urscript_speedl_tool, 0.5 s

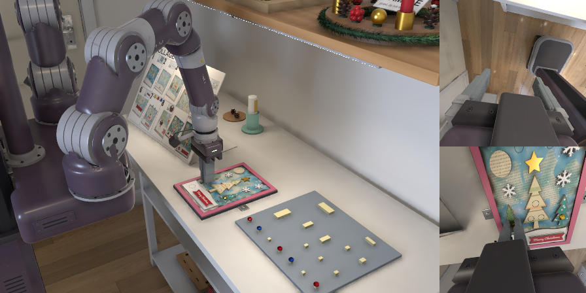R -53 688 1071, 0 100 0, 50 0 -87, 10. L -519 594 1325, 0 100 -1, 49 -1 -87, 94. Base. Camera 1495, -1 48 88, 100 3 0

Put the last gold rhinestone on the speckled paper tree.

speedl(in_tool([0.001, 0.001, 0.001, 0.00, 0.00, 0.00]), a=5) # right
rq_move(187) # right
speedl(in_tool([0.000, 0.000, 0.000, 0.00, 0.00, 0.00]), a=5) # left
rq_move(0) # left
set_base([0.000, 0.000, 0.000])
